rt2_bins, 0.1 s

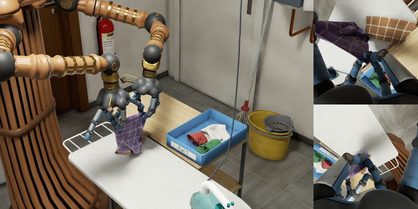R 563 -253 1133, 1 4 -100, -91 40 0, 0, tips 0 -11 179, 146 0 157, 0 6 175, -146 0 157. L 602 -69 1079, -10 -24 -97, -86 51 -4, 0, tips 0 4 175, 139 0 161, 1 -14 180, -35 0 179. Base. Camera 1269 -1575 2124, -32 80 -52, 93 36 -2

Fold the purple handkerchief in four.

0 127 125 127 129 128 128 255 128 128 128 128 128 128 128 128 128 128 128 128 127 126 132 133 126 131 255 128 128 128 128 128 128 128 128 128 128 128 128 128 128 128
